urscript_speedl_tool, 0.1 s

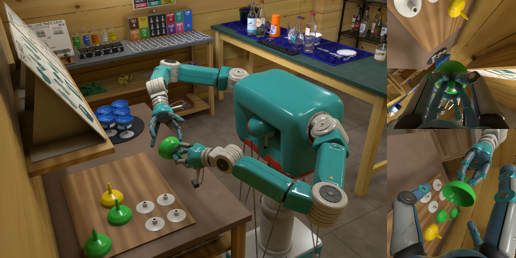R -126 645 1085, 19 55 -81, -74 -46 -48, 100, tips 0 -56 123, 96 0 108, 0 57 123, -96 0 108. L -85 663 991, -76 29 59, -61 1 -79, 10, tips 0 10 121, 10 0 122, 0 -13 123, -13 0 123. Base. Camera 871, -2 49 87, 100 5 0

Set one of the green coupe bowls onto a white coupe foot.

speedl(in_tool([0.008, -0.006, -0.005, 0.00, 0.00, 0.00]), a=5) # right
rq_move(53) # right
set_thumb([0.000, 0.000, 0.000]) # right
set_index([0.000, 0.000, 0.000]) # right
set_middle([0.000, 0.000, 0.000]) # right
set_ring([0.000, 0.000, 0.000]) # right
speedl(in_tool([-0.003, -0.007, -0.003, 0.00, 0.00, 0.00]), a=5) # left
rq_move(255) # left
set_thumb([0.000, 0.000, 0.000]) # left
set_index([0.000, 0.000, 0.000]) # left
set_middle([0.000, 0.000, 0.000]) # left
set_ring([0.000, 0.000, 0.000]) # left
set_base([0.074, -0.001, 0.08])
